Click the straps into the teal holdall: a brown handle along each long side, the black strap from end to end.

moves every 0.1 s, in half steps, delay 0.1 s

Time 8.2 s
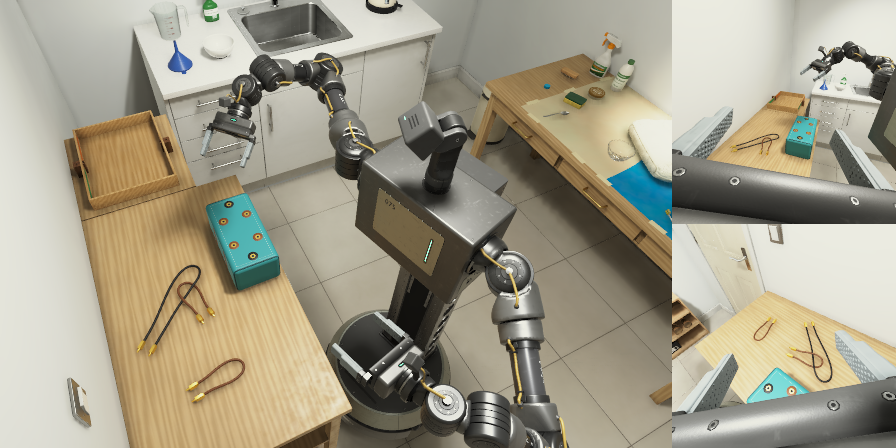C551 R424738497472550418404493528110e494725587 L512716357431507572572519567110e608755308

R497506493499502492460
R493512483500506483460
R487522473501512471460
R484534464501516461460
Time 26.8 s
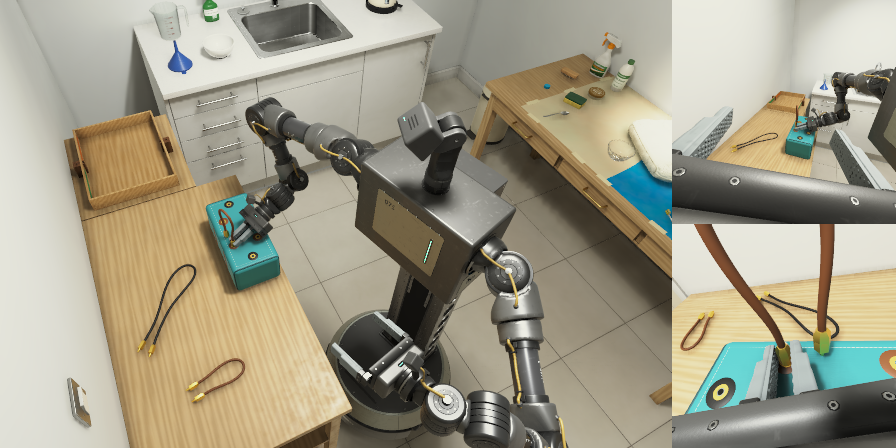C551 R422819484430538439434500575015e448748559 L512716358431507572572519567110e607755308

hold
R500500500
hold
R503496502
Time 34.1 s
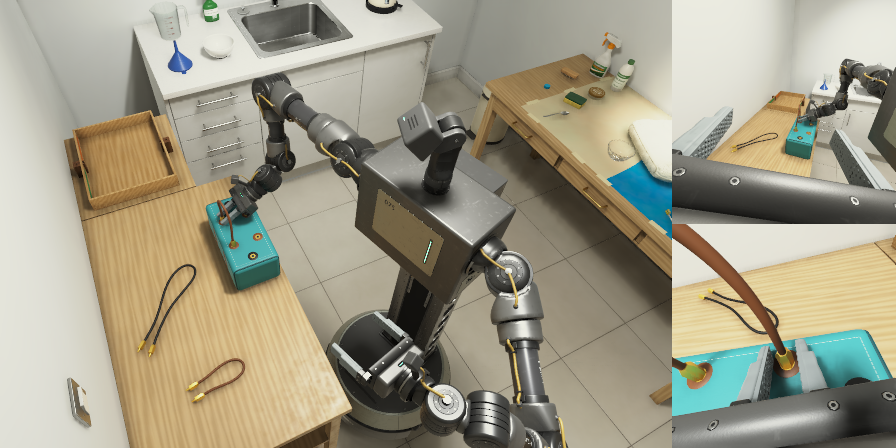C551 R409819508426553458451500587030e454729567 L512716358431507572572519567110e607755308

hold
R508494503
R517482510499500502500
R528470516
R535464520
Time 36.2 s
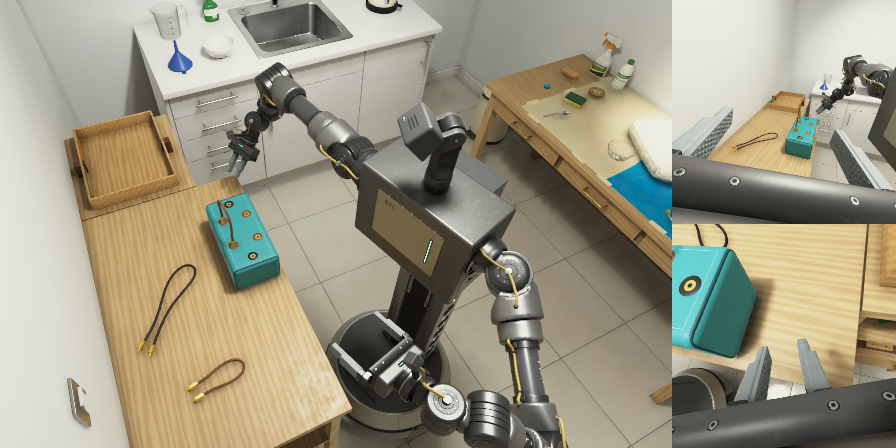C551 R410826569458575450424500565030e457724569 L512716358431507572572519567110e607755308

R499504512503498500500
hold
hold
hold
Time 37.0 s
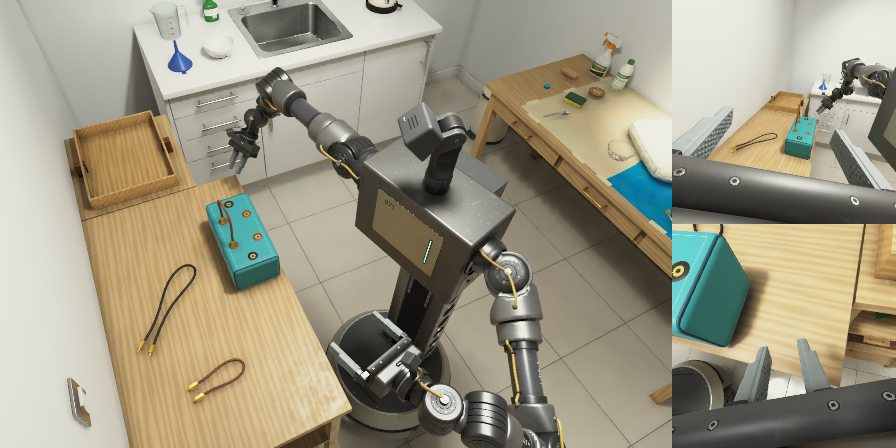C551 R413827576458577451424500565030e459728572 L510716359433507574574518565110e604755307

R502500504 L499498504 B496500462
B494500453
B493500445
R502500501 B493500437
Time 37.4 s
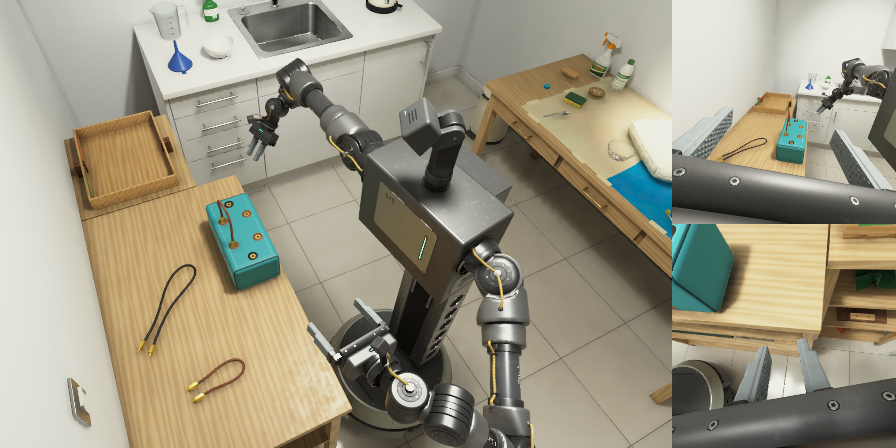C551 R429827596453577456432500573030e472728583 L500716369442507581581518556110e590755306

L502500501 B493500432
R502500501 B492501427
B491501424
B491501422
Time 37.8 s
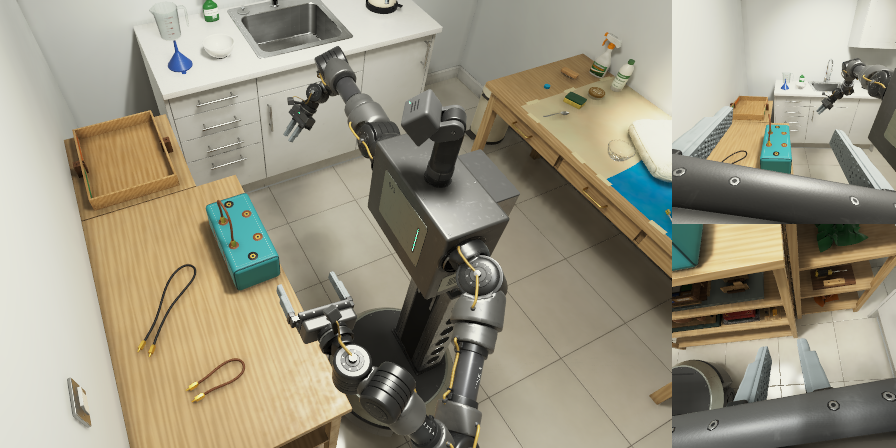C551 R465827626445577468449500586030e502728603 L485716389461507592591518537110e561755308

B491501423
B491501423
R501498498 B491501425
L500500500 B492501429
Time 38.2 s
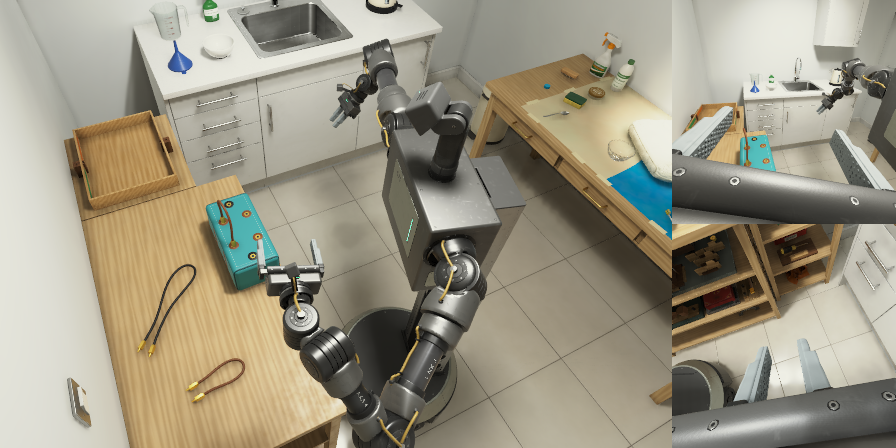C551 R511827649438577481471500596030e542728618 L474716414484507598597519515110e529755317

B492500434
B493500441
R498500499 L500500497 B494500448
B495500456
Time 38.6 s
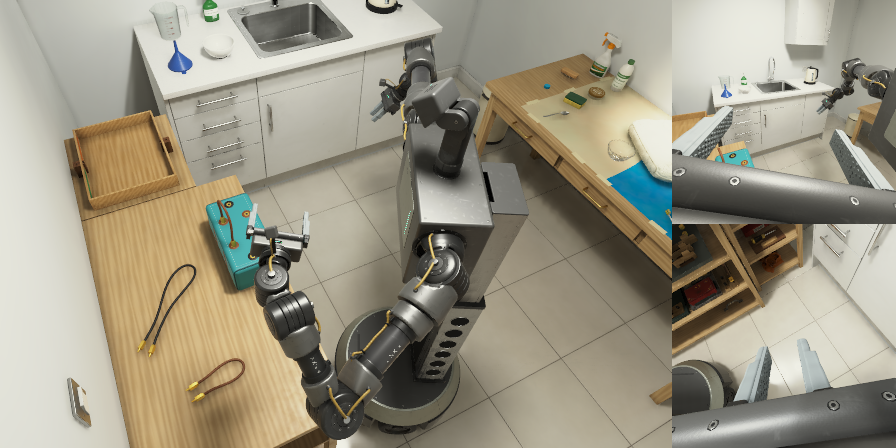C551 R552827659436577494490500600030e577728623 L470716437503507600598519495110e504755331

B496500467
R497498498 L498500496 B497500476
B499500486
R496500499 L501500496
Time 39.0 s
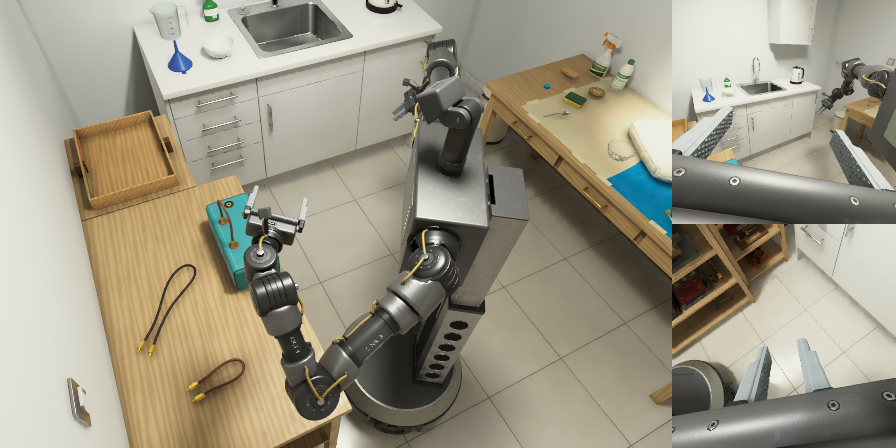C551 R572827661436576500500500600030e597728623 L470716447513507599597519486110e491755341

R496500499
hold
hold
L500500500
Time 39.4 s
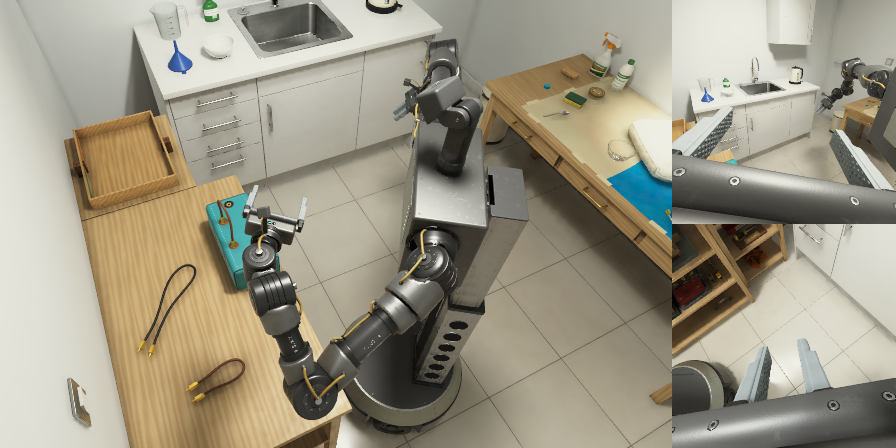C551 R572827661436577500500500600030e598728623 L469716447513507599597519486110e491755342

hold
hold
L487498501500496493460
L474496501502490484460
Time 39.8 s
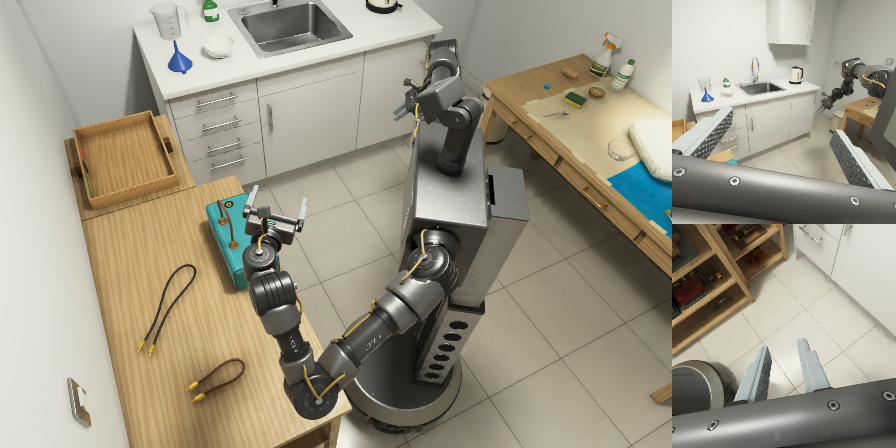C551 R572827661436577500500500600030e598728623 L468716447512507599598517487110e490755342

L460496501503484472460
L448494500504480464460
L435496497506476455460
L424498496508472449460
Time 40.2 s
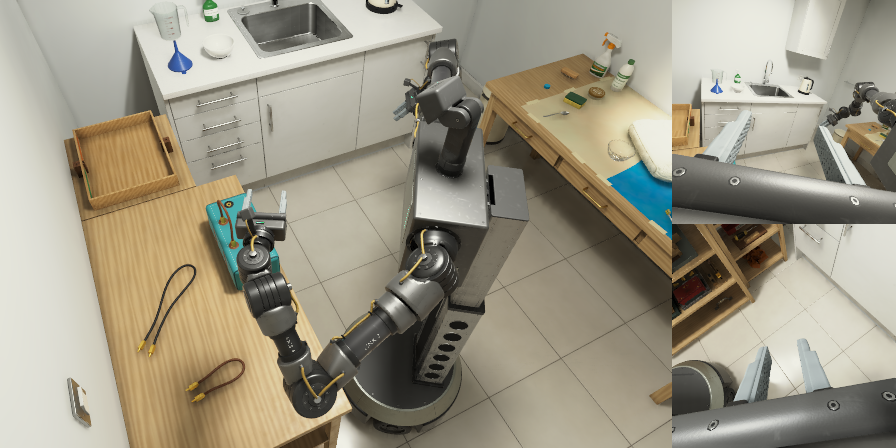C551 R572827661436577500500500600030e598728623 L460715447501503600600496499064e490756343

L419502493510470445473
L419504488513470445500
L422508485513470445500
L423512484514470446500
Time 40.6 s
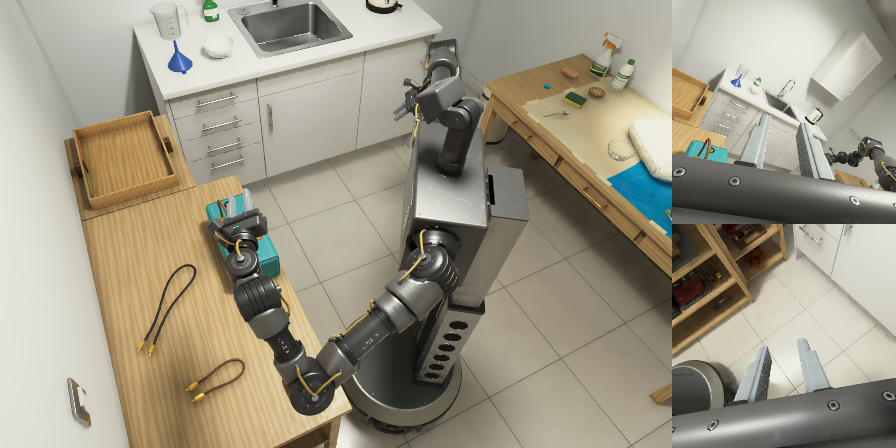C551 R572827661436577500500500600030e598728623 L442716446480499598588455517030e489759345

L425518480517470446500
L425522478519470447500
L429526476519472447500
L430528474520472448500
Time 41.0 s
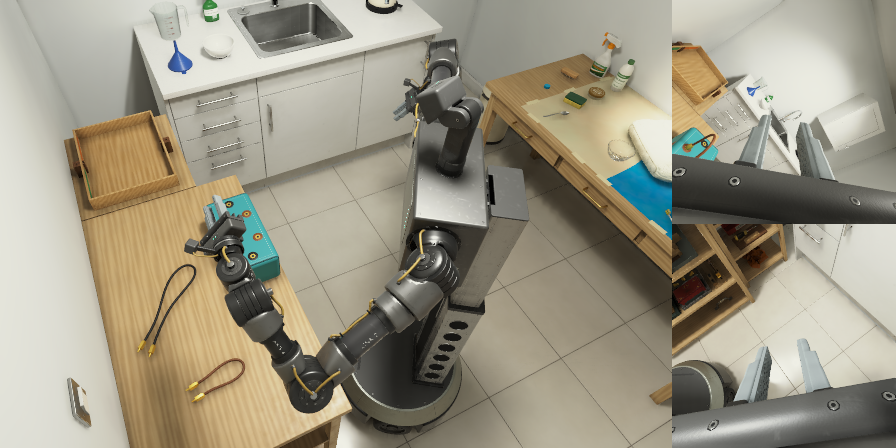C551 R572827661436577500500500600030e598728623 L426720441459499591558423525030e489762347

L432534471522470449500
L436538469522470449500
L439540465525470449500
L441542462526468450500
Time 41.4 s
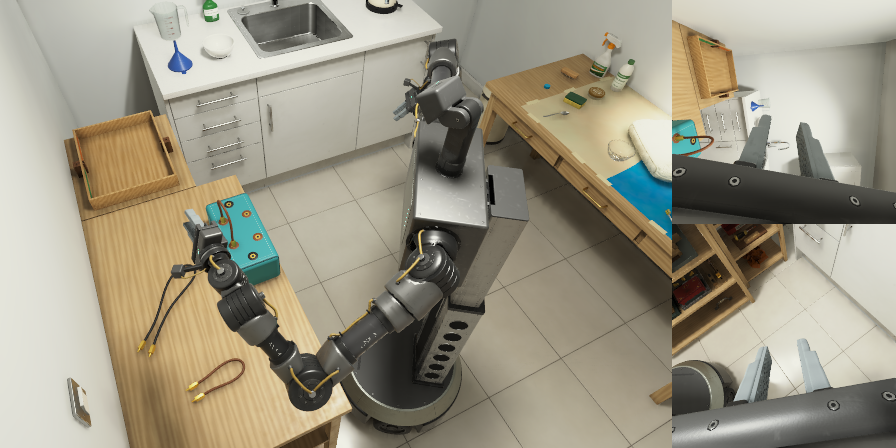C551 R572827661436577500500500600030e598728623 L412727435441504581519404519030e489764349

L445548460527468453500
L448552460527468456500
L452556460528466454500
L456560458528466454500
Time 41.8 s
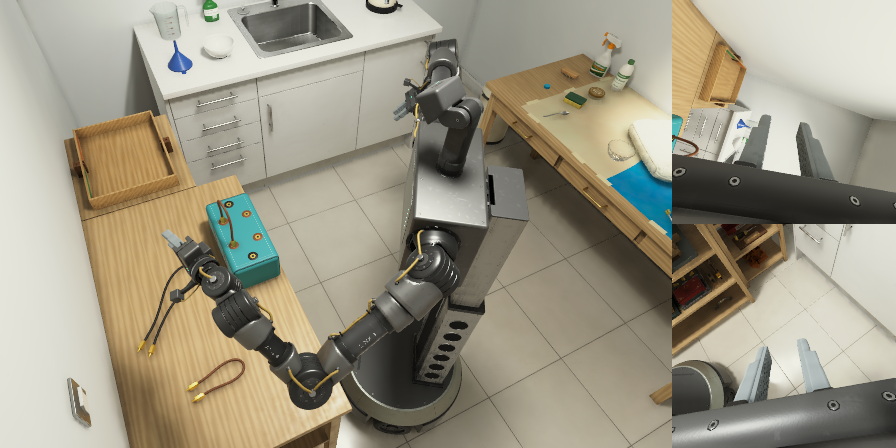C551 R572827661436577500500500600030e598728623 L400738426427513567481402498030e489768351

L461562455529466457500
L465564453531464458500
L468568452531462461500e504526518
L474570451530460462500
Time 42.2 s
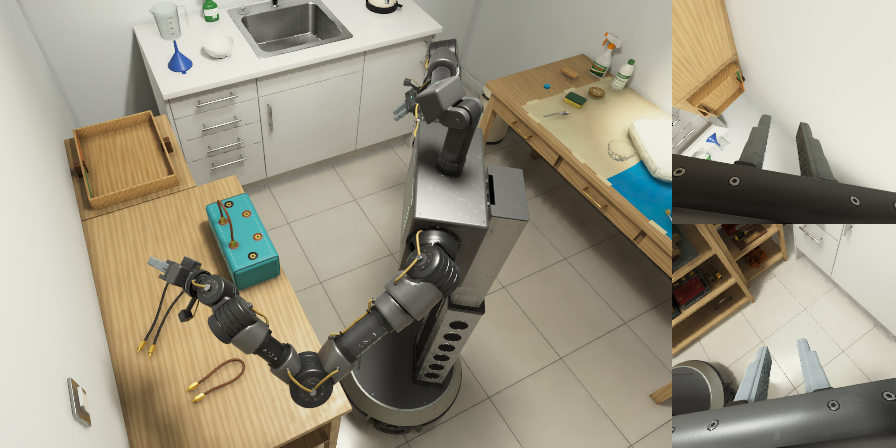C551 R572827661436577500500500600030e598728623 L391752416417525550455416468030e490772353

L481574451530460462500
L484574451530458462500
L489578450530456465500
L493580448529456467500
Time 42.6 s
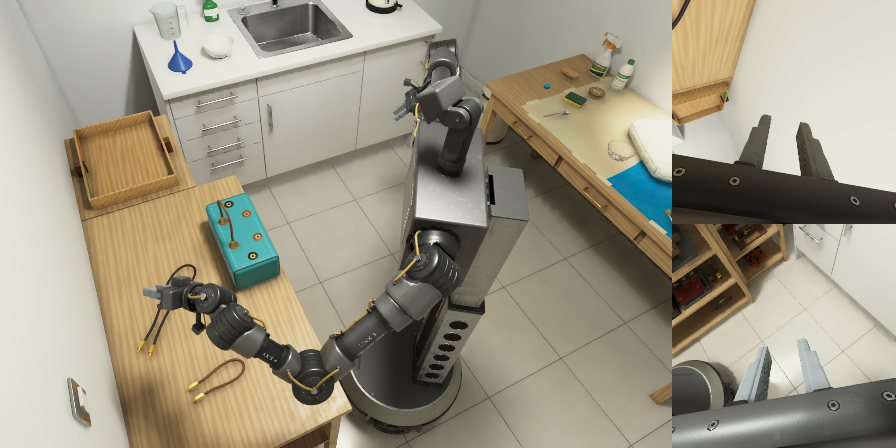C551 R572827661436577500500500600030e598728623 L387768406414540532450441437030e491777357

L500582448529454467500
L506584447528452468500
L512584449527452473500
L518588449527450473500
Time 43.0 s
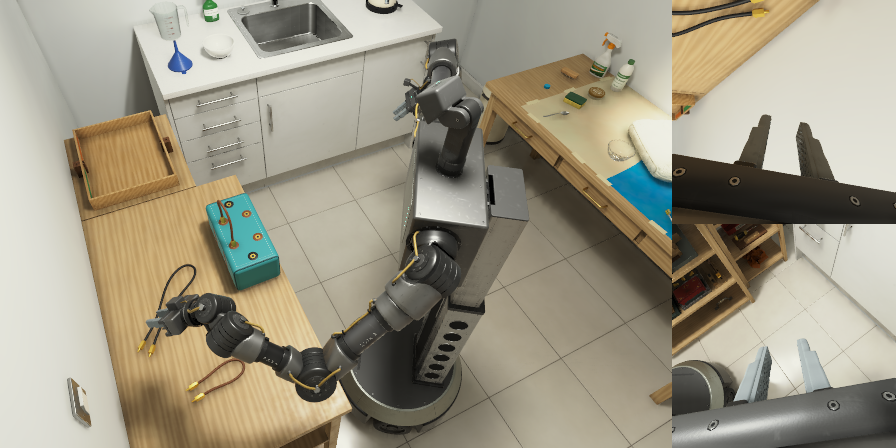C551 R572827661436577500500500600030e598728623 L388788393418557510469472409030e494784361

L522588449526448474500
L526588450523446475500
L535592451520444475500
L541592451518444479500
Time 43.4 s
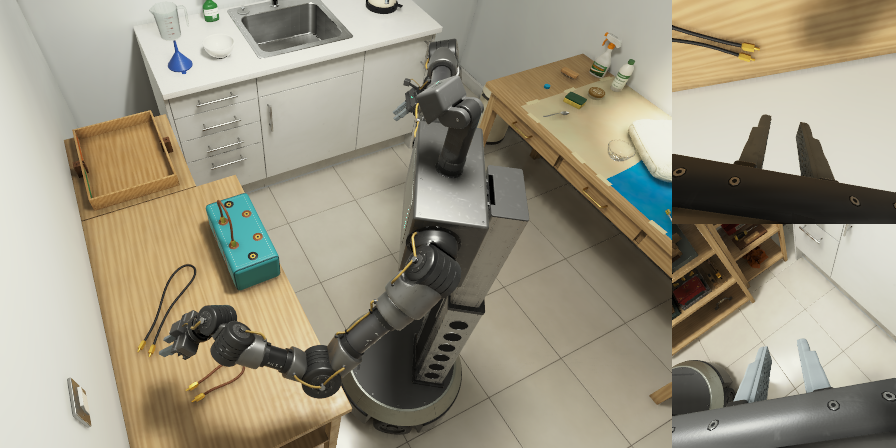C551 R572827661436577500500500600030e598728623 L393805384428569494500491400030e496790365

L547594452516444482500
L551596453515444483500
L548590461511448485500
L541580468508458489500
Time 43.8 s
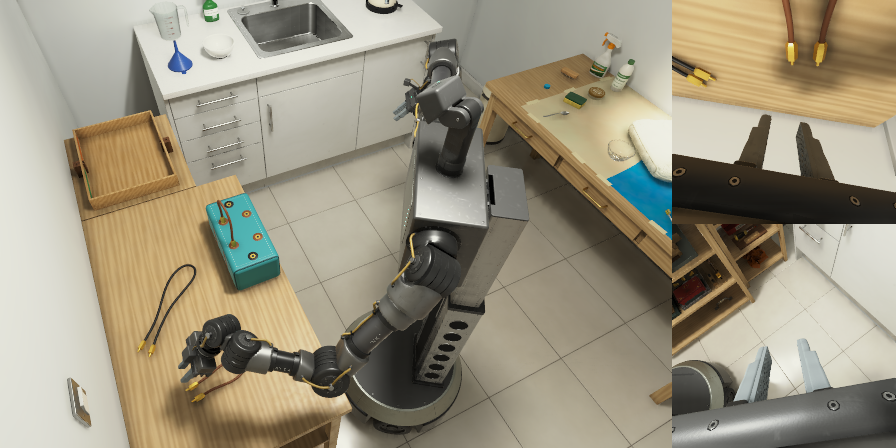C551 R572827661436577500500500600030e598728623 L404828373447581474544500410030e504798368

L531564478505470494500
L521552485502482494500
L510536493500490497500
L504522498500496500500
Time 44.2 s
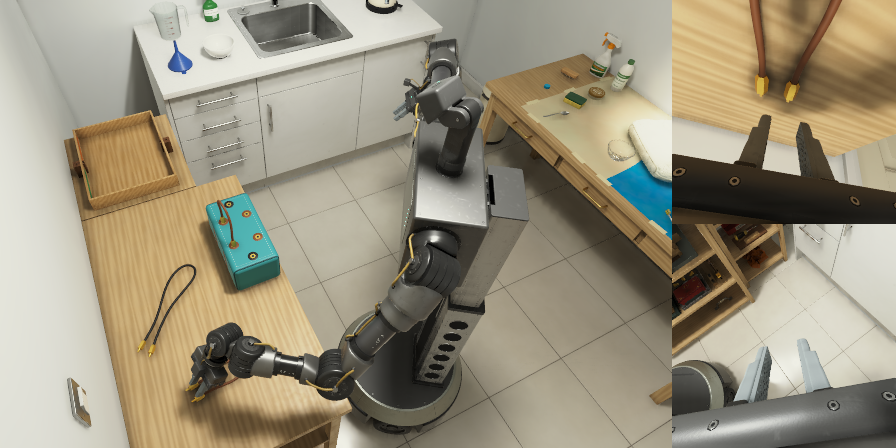C551 R572827661436577500500500600030e598728623 L409839369455584468558500418030e506800367

L503510500
hold
L500500500
hold
L498502499
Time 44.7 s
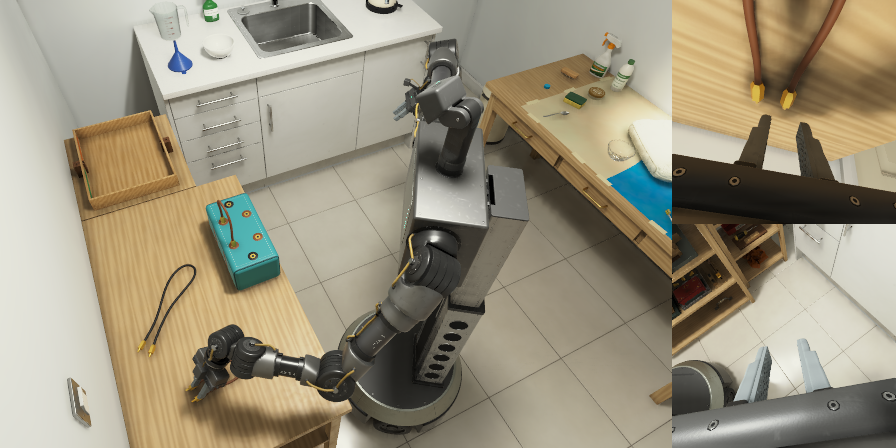C551 R572827661436577500500500600030e598728623 L409841369455584468558500419030e507800366

L498516499501502498500
L500530500
L500540500500502500500
L501542498
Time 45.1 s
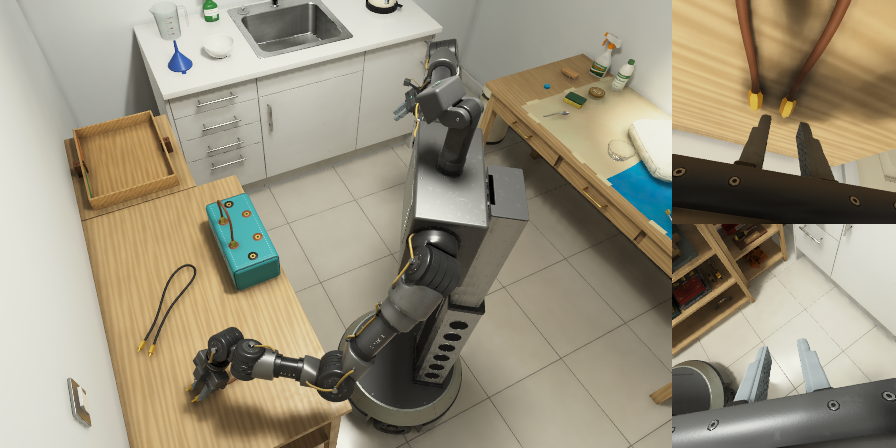C551 R572827661436577500500500600030e598728623 L409846369456584469557500418030e507800366

L501534498
L500524500
L499512502
L499506502
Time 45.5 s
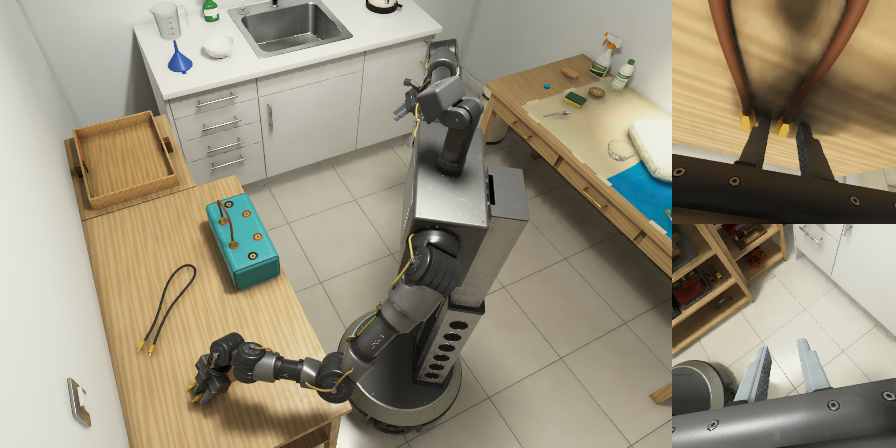C551 R572827661436577500500500600030e598728623 L409853369456584469557500418030e507800365

hold
L500502500
hold
L500502500501500498470
hold
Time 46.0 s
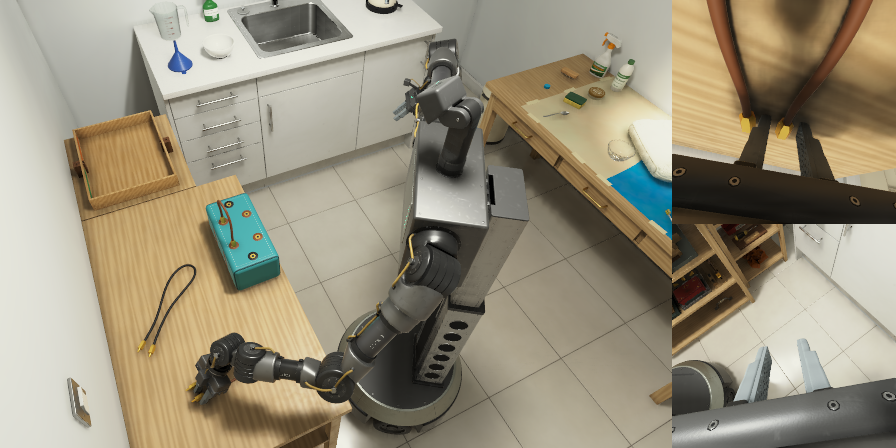C551 R572827661436577500500500600030e598728623 L409853369456584469557500418030e507800365

L500502500500500500500
hold
hold
hold
hold
